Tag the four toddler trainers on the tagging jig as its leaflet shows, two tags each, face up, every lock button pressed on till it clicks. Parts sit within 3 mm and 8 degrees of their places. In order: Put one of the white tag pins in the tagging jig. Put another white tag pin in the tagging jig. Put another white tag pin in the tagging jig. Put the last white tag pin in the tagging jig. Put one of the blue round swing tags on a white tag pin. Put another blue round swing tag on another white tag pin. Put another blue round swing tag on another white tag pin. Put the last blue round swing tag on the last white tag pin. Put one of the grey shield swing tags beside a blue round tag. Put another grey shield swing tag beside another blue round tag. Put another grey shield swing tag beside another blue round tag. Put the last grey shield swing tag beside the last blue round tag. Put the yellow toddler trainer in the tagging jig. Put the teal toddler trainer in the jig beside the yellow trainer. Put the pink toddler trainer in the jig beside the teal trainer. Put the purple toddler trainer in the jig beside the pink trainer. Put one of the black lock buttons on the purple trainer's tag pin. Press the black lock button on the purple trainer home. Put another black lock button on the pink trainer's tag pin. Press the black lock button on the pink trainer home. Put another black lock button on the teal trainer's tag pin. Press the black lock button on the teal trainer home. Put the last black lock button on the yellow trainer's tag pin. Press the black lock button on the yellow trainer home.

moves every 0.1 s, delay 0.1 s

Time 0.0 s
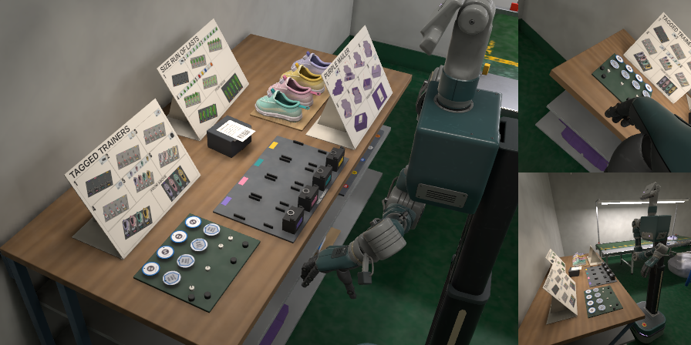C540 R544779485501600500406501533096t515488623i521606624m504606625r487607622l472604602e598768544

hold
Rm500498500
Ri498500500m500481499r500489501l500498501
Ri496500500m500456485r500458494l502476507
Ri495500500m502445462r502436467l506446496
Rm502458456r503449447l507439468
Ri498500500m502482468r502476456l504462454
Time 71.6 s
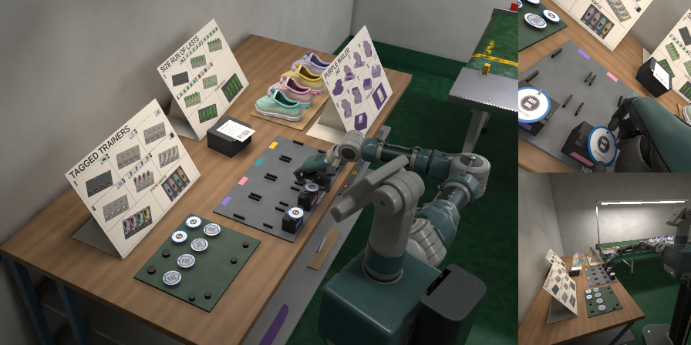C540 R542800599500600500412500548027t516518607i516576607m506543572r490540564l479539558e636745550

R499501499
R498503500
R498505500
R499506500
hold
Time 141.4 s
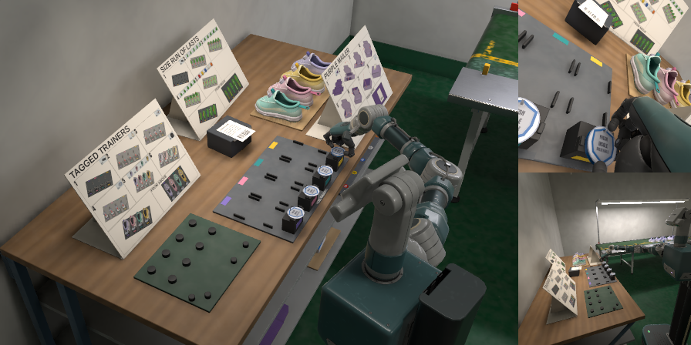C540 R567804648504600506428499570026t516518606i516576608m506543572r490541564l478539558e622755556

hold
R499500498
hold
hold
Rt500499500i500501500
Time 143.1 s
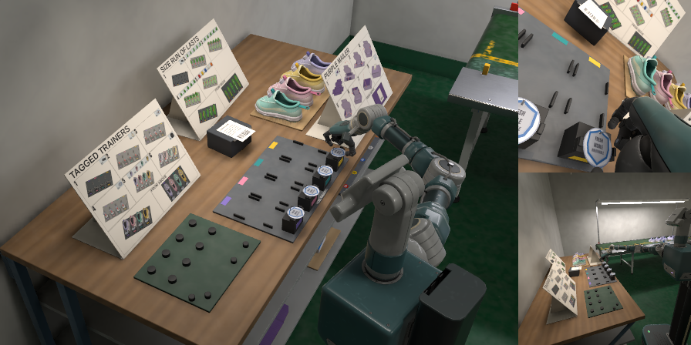C540 R567801648505600508428498569035t515512611i515582612m506543574r490541566l479539559e623755556

R501458499499490499500
R500450497499488500500
R498446492499486500500
R496449486499485500500
R491458474499484499500e500487501
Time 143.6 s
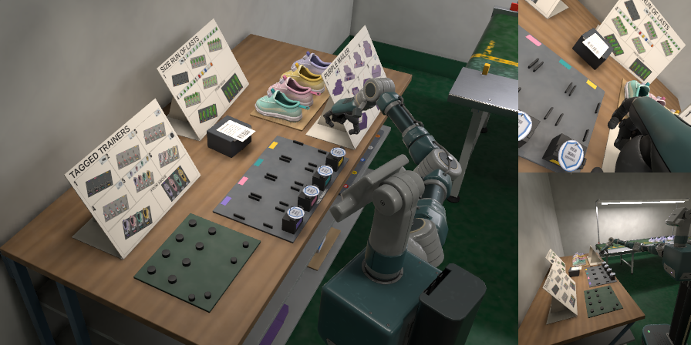C540 R567778646504600507415499553035t515512611i515582612m506543574r490541566l479539559e619749559

R485470462499483499500
R483484454499484500500
R482494452499486500500
R485500459499490500500
R488500469499493500500
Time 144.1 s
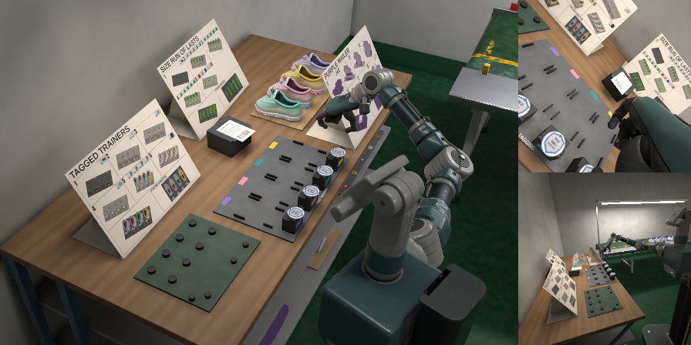C540 R559767626503600508404500527035t515512611i515582612m506543574r490541566l479539559e625745556

R493501482499496500500
hold
hold
R500499499
hold
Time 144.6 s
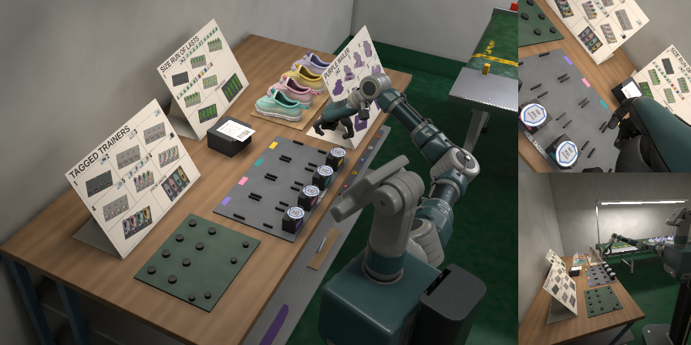C540 R557767620502600507403501523035t515512611i515582612m506543574r490541566l479539559e629745555

R500495498e500496500
R500489498e500489500
R500481498e500482500
R500476498e498480501
R500473498e497479501
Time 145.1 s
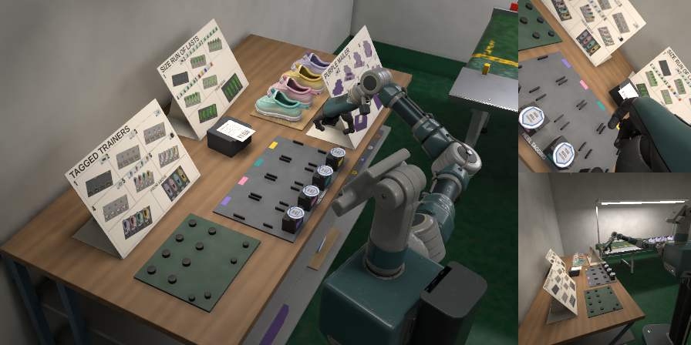C540 R557762620502600507403501523035t515512611i515582612m506543574r490541566l479539559e629741555

R500474499e498478501
R500477499e499480500
R500478499e499480500
R500479498e500479500
R500481498e500481500
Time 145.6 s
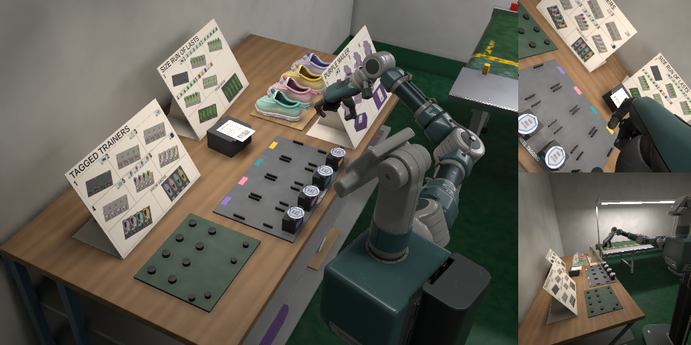C540 R557749620502600507403501523035t515512611i515582612m506543574r490541566l479539559e628729555

R500481498e499483500
R500479498e499482500
R500478498e499480500
R500479498e500479500
R500482498e500480500
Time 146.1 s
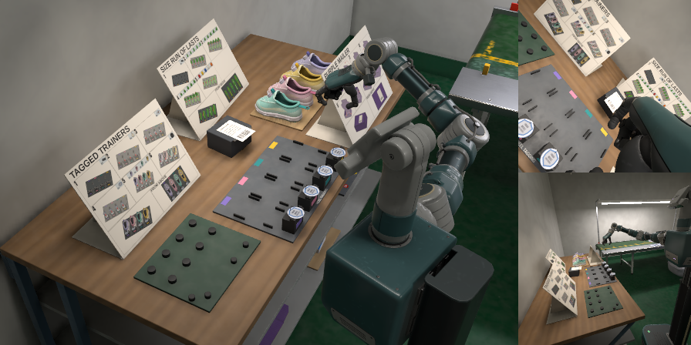C540 R557739620502600507403501523035t515512611i515582612m506543574r490541566l479539559e628719555

R500488498e501484499
Re500492500
R500499498
R500499499
hold
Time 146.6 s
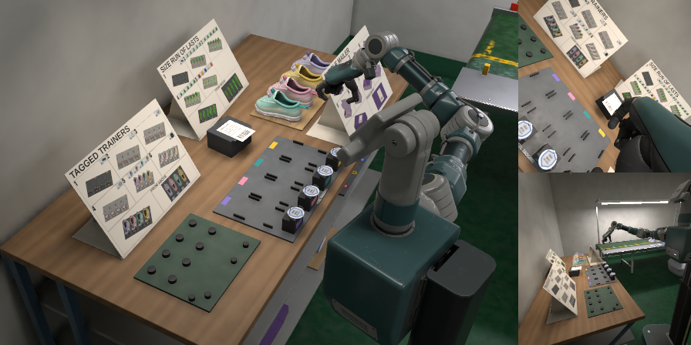C540 R557735620502600507403501523035t515512611i515582612m506543574r490541566l479539559e629712554

hold
hold
B500499501
B499497502
B498495503
B497493504
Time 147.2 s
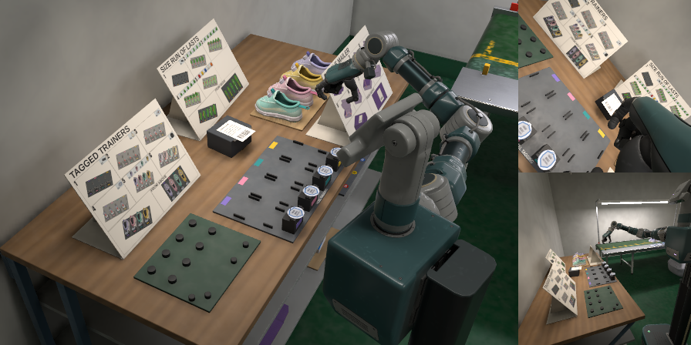C540 R556735621502600507403501522035t515512611i515582612m506543574r490541566l479539559e629712555

B496491505
B495489506
B495487507
B494486508
B493484509
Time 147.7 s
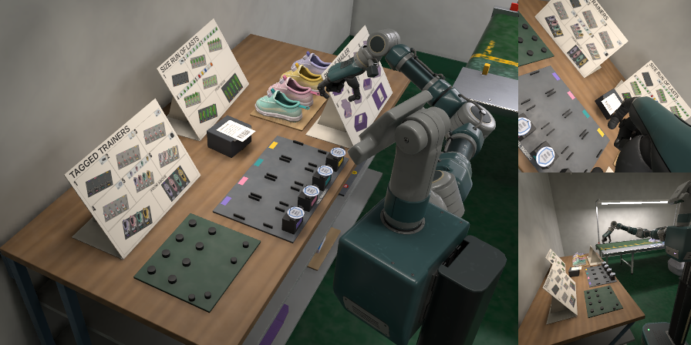C540 R558735623502600507402501520035t515512611i515582612m506543574r490541566l479539559e632712558

B493482510
B492480511
B492479511
B491477513
B490475514
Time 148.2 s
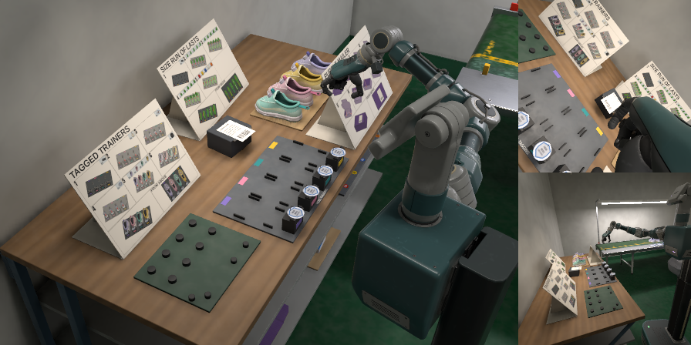C540 R561735627502600507401501516035t515512611i515582612m506543574r490541566l479539559e636712565

B489473515
B488472515
B488470516
B488469518
B487467519
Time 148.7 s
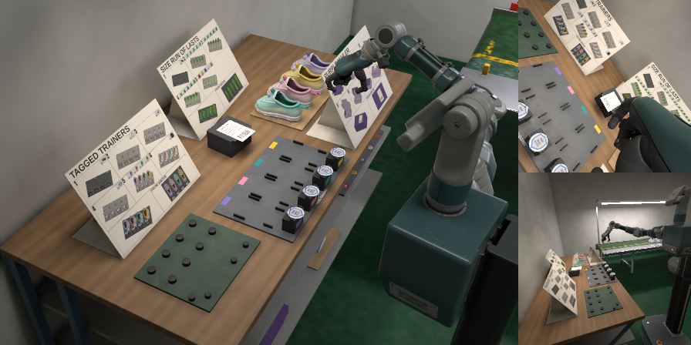C540 R565735633501600507401501511035t515512611i515582612m506543574r490541566l479539559e643712575

B487466519
B486464520
B485463520
B484462521
B484461522
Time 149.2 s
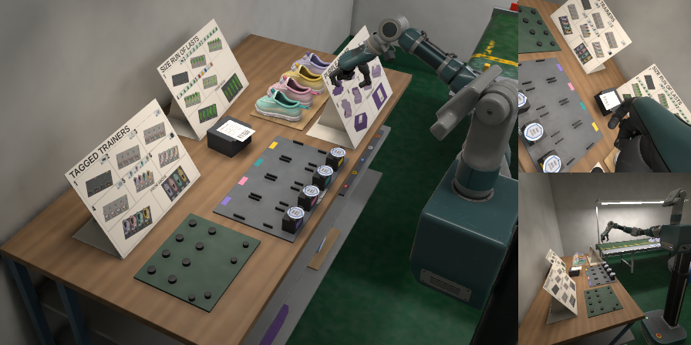C540 R569735641501600507400501503035t515512611i515582612m506543574r490541566l479539559e651712588

B484459523
B484457524
B484456524
B483456525
B482455525
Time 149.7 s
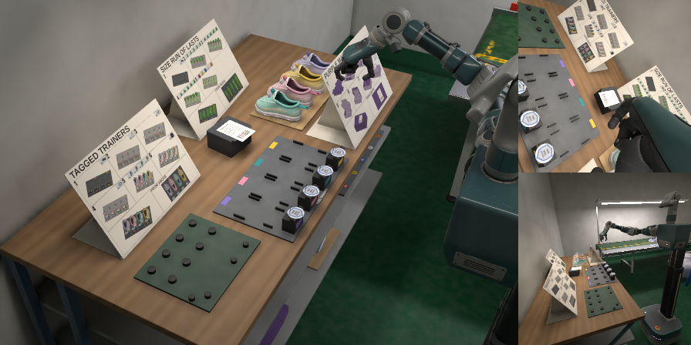C540 R573735651500600507400501495035t515512611i515582612m506543574r490541566l479539559e659712605

B482454526
B482453526
B481452527
B481451527
B481450528
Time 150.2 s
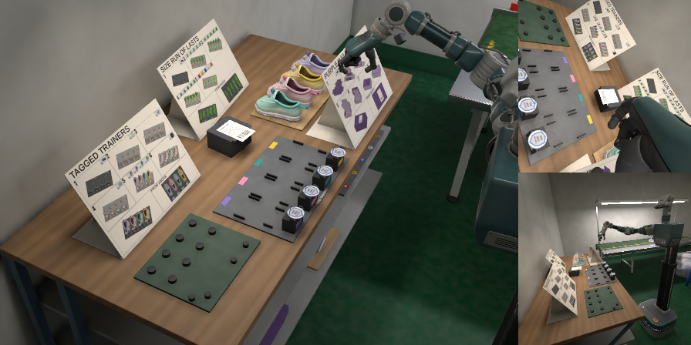C540 R576735662500600507401501485035t515512611i515582612m506543574r490541566l479539559e666712625

B481450528
B480450528
B480449528
B480448528
B480448529
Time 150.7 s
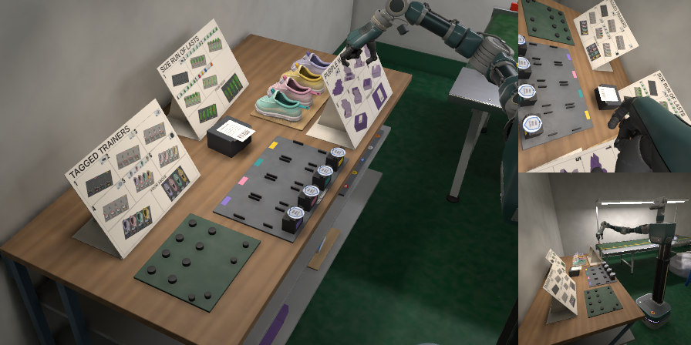C540 R579735674499600507403501475035t515512611i515582612m506543574r490541566l479539559e672712646

B480448529
B480448530
B480447529
B479447529
B479447529
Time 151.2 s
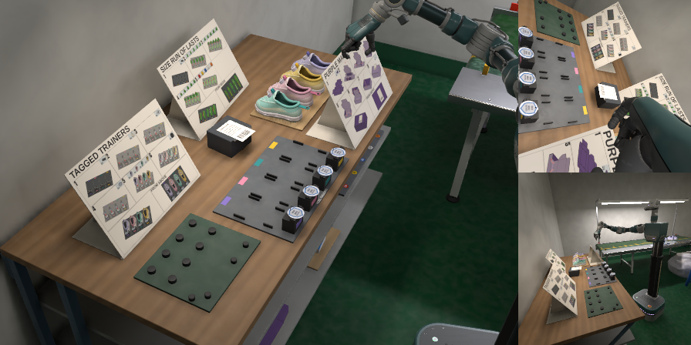C540 R580735687498600507406501465035t515512611i515582612m506543574r490541566l479539559e676712670

B480448530
B480448529
B480448529
B480448529
B480448529
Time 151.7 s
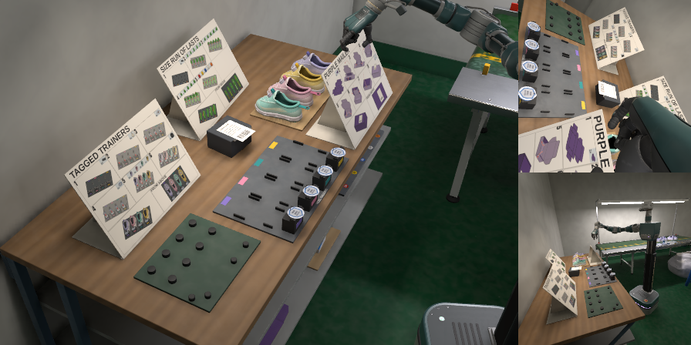C540 R579735700498600507411501455035t515512611i515582612m506543574r490541566l479539559e677712693

B480448528
B480449528
B481450528
B481451528
B481451527
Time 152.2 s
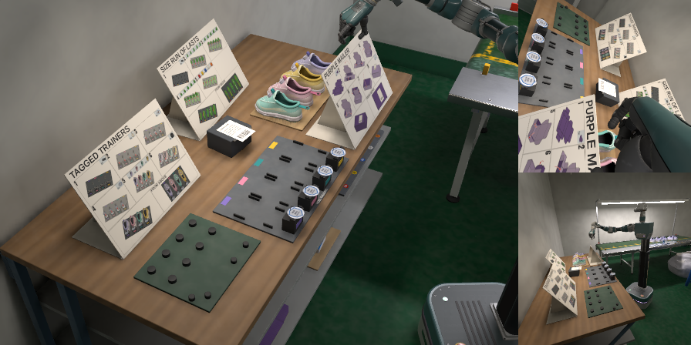C540 R578735713497600506416501446035t515512611i515582612m506543574r490541566l479539559e676712716

B481452527
B482452527
B482453526
B482454525
B482456524
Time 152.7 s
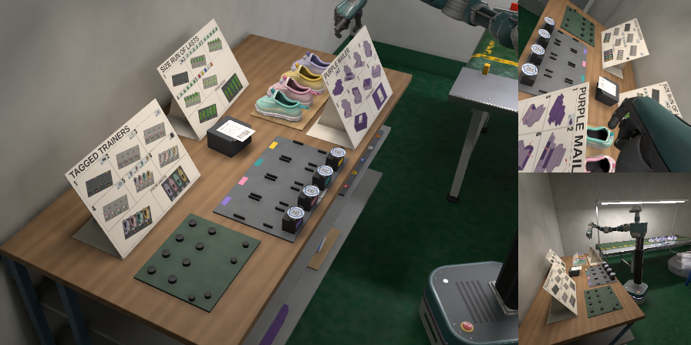C540 R575735725496600506421501438035t515512611i515582612m506543574r490541566l479539559e672712737

B483457524
B484458524
B484459523
B484460523
B484461522
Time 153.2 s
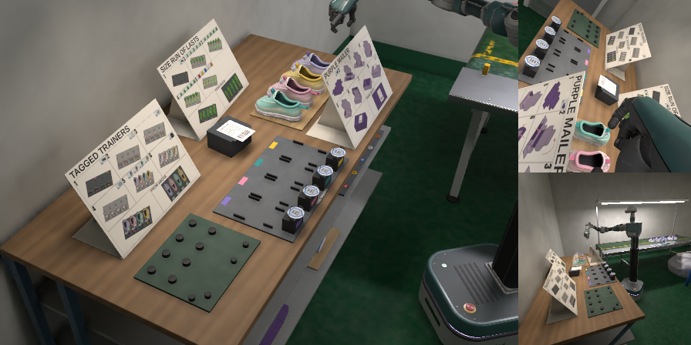C540 R572735735496600506427501432035t515512611i515582612m506543574r490541566l479539559e667712756

B485462521
B486464520
B487465519
B487467519
B487468518
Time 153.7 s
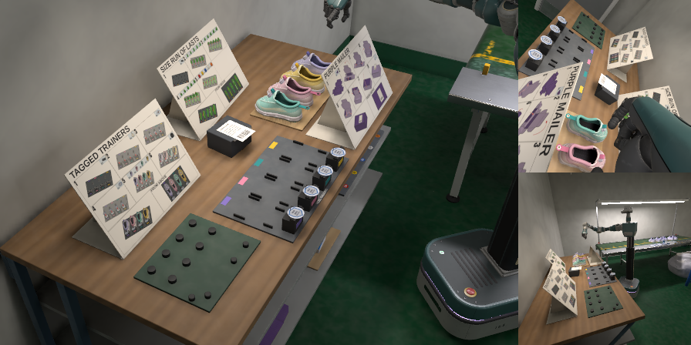C540 R569735743495600505432501426035t515512611i515582612m506543574r490541566l479539559e662712772

B488470517
B489472515
B489473515
B490475514
B490476514
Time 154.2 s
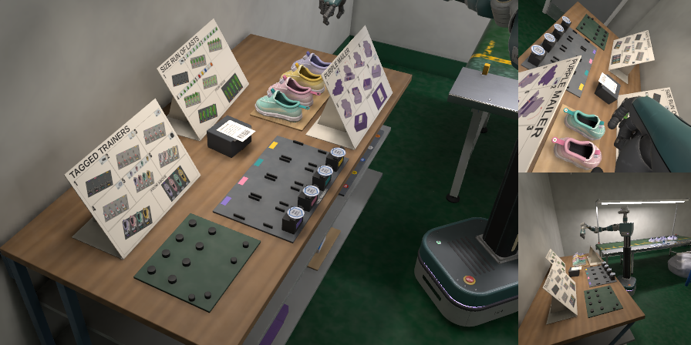C540 R565735749495600505437501422035t515512611i515582612m506543574r490541566l479539559e657712784

B491478512
B492480511
B493482510
B493484509
B494485509
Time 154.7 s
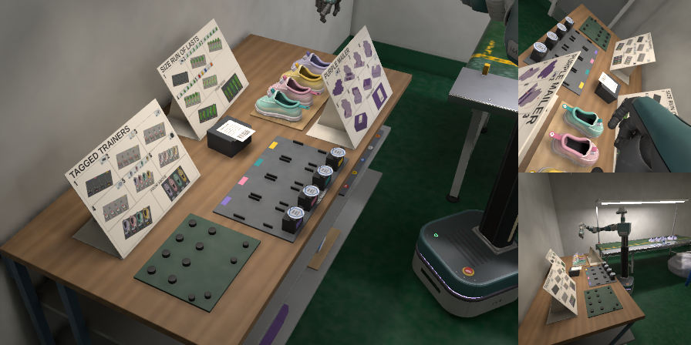C540 R563735754495600505440501420035t515512611i515582612m506543574r490541566l479539559e652712793

B495487507
B496489506
B496491505
B497493504
B497495503
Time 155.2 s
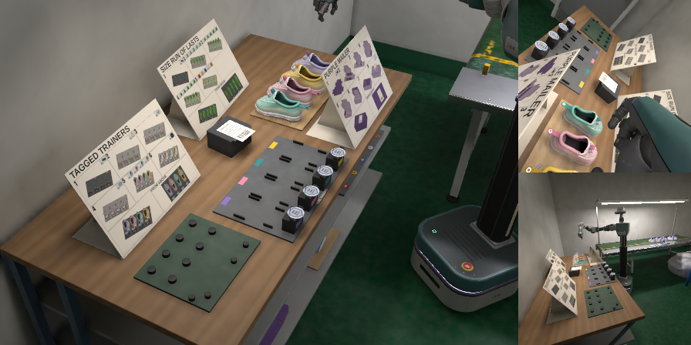C540 R561735756495600505442501418035t515512611i515582612m506543574r490541566l479539559e650712798

B498496502
hold
hold
hold
B500498501
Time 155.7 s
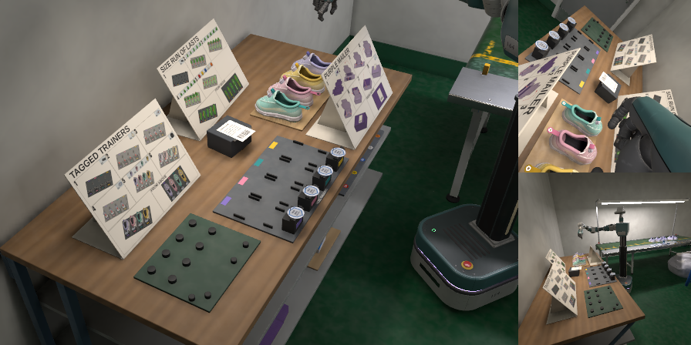C540 R561735757495600505443501418035t515512611i515582612m506543574r490541566l479539559e649712799

B499497502
B498496503
B498495503
B498494503
B497494503
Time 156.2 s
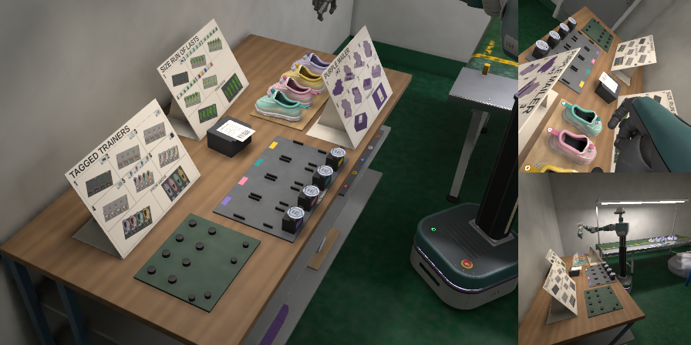C540 R561735758495600505443501418035t515512611i515582612m506543574r490541566l479539559e648712800

B497493504
B497492504
B497492504
B496492505
B496491505
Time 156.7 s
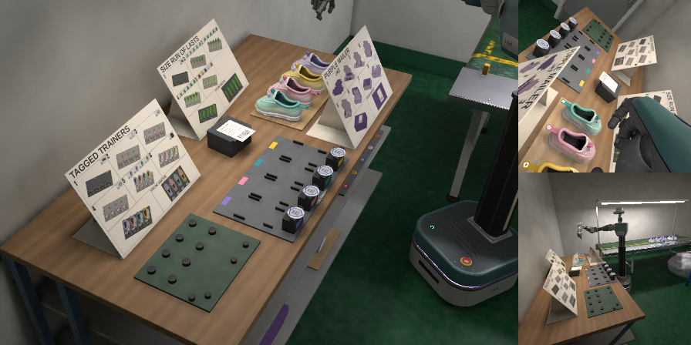C540 R560735760495600504444501417035t515512611i515582612m506543574r490541566l479539559e647712803

B496490506
B496490505
B496490506
B496490506
B496490506
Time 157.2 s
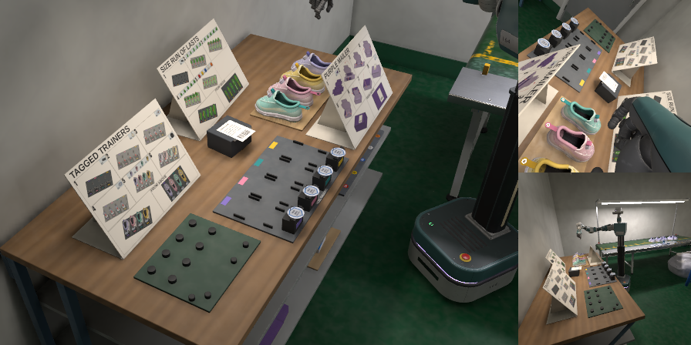C540 R558735761495600504446501416035t515512611i515582612m506543574r490541566l479539559e645712807

B496490505
B496490505
B496490506
B496490506
B496490506
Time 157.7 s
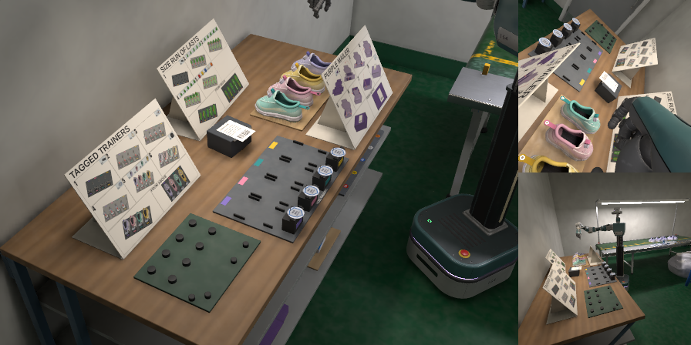C540 R557735763494600504448501415035t515512611i515582612m506543574r490541566l479539559e642712811

B496491505
B496491505
B496492504
B497492504
B497493504
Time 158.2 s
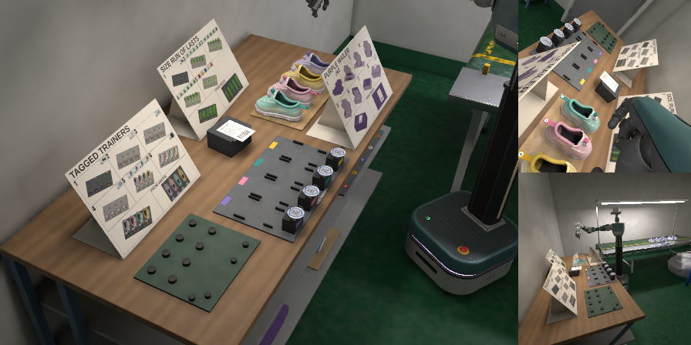C540 R556735765494600504449501414035t515512611i515582612m506543574r490541566l479539559e640712814

B498494504
B498495503
B498495502
B498496502
B498497502
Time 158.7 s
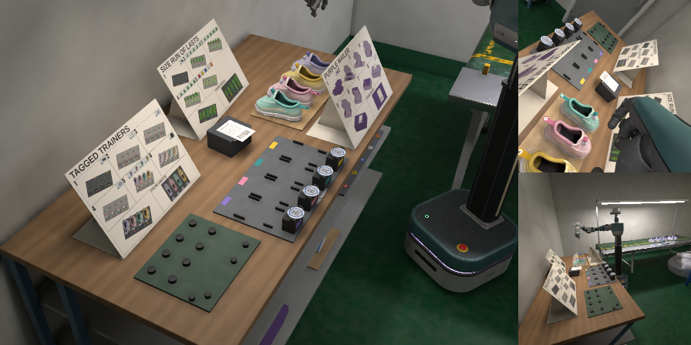C540 R555735766494600504450501413035t515512611i515582612m506543574r490541566l479539559e638712816

B499498501
hold
hold
hold
hold
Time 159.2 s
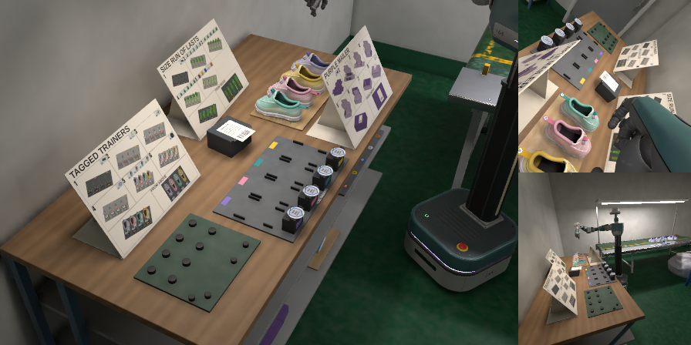C540 R554735767494600504451501413035t515512611i515582612m506543574r490541566l479539559e638712817

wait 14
Ri500500501
Rt501497504i500504506m499500507r500499502
Rt501490511i502512512m499507526r500499517l501497508
Rt501482512i504520511m498532545r498518546l500503531
Rt499481508i505515507m499556543r496550552l496531547
Rt502486502i502507501m502553525r497562536l491560536
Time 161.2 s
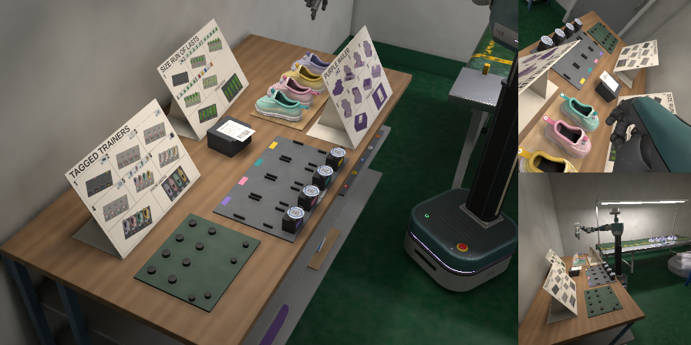C540 R554735767494600504451501413056t516502621i518598623m505548600r490539587l480536571e638712817

Rt499493500i501502500m499532506r500543512l492560512
Rt499497499i501502499m499515499r501521499l497533497
Rr501511498l501512495
Rl501506497
hold
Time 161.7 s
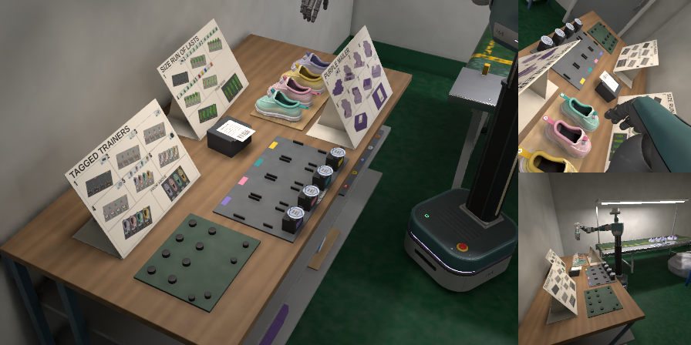C540 R554735767494600504451501413096t515488623i521602625m504605625r488603622l472600605e638712817

hold
hold
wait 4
Re500495501
Re500490502
hold
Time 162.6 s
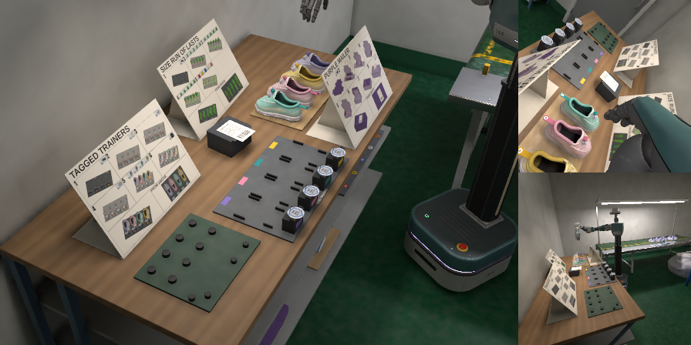C540 R554735767494600504451501413096t515488623i521601626m504606625r488607622l472605602e638712817

Re502492503
Re502490503
R502499500e501490503
hold
hold
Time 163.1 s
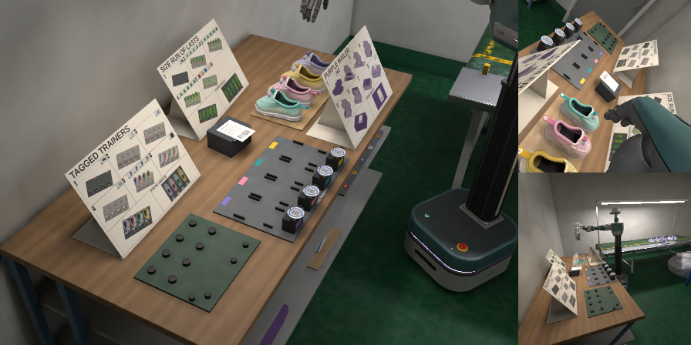C540 R554735767494600504451501413096t515488623i521601626m504606625r488607622l472605602e639707819

hold
hold
R502500499
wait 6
R500504501499498500500t500510502i500497500m500494501r500494500l500496502
R499510503499496500500i500492500m500488501r500489500l500492504
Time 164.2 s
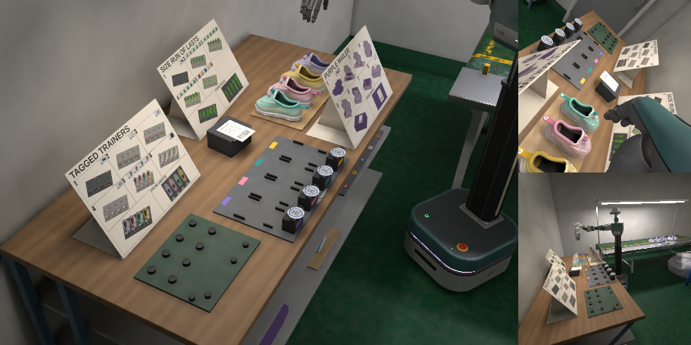C540 R554735767494600504451501413096t515488623i521601626m504606625r488607622l472605602e640706819

R498522504t500509501i500492499m500488500r500488500l500492504
R499532503t500505500m500491499r500495500
R500539502t500504500i501500499r500495500l500496502
R501540500t500501500i501500500m500499500
R501541499t500509501i500494501m500497501
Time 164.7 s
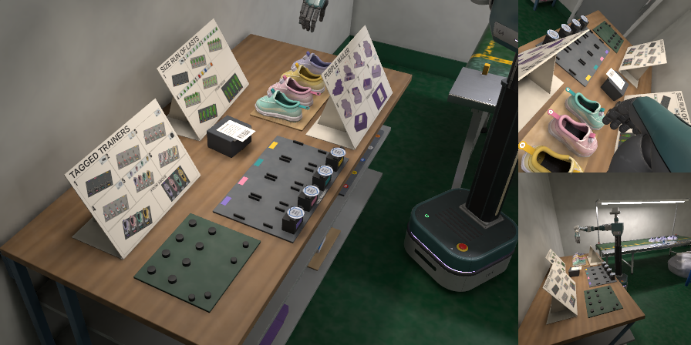C540 R553748768494600503454500411077t515500624i521592625m504592625r488595622l472596607e640708820

R502541499t500502500i500499500m500499500l501500500
R502541500t500508500i500496500m500497500l500499500
R502541500t500498500i500502500m500501500
R502542499t500497500i500502500
R501541499
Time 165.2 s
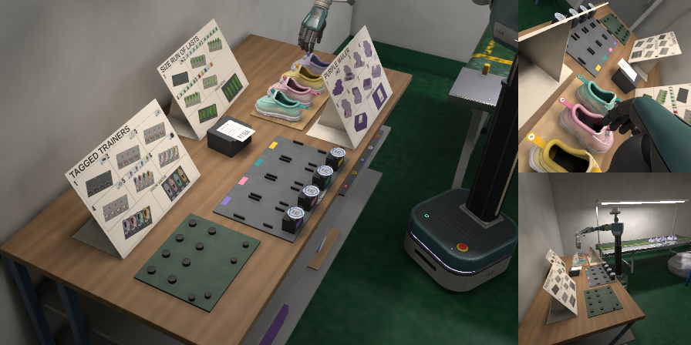C540 R553770768494600503454500411068t515506625i521589626m504590625r488592622l472593608e640712819

R501536499l501499501
R502529500
R502516500l501500500
Rl500501500
hold
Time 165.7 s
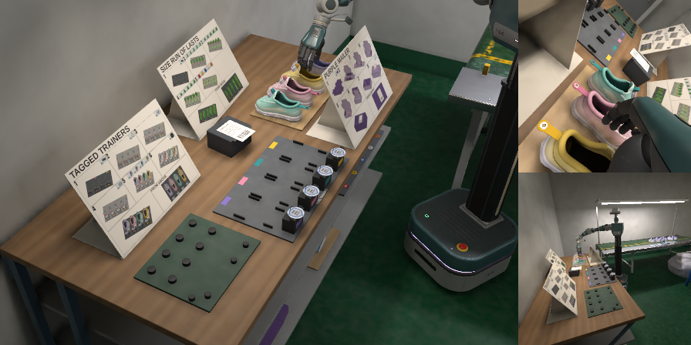C540 R553788769494600503453500411074t515502625i521591626m504591625r488592622l473592608e639717817

hold
hold
R498509501503500506500
R495519502506500512500e500501500
R495522502508500514500
R495517502508500515500
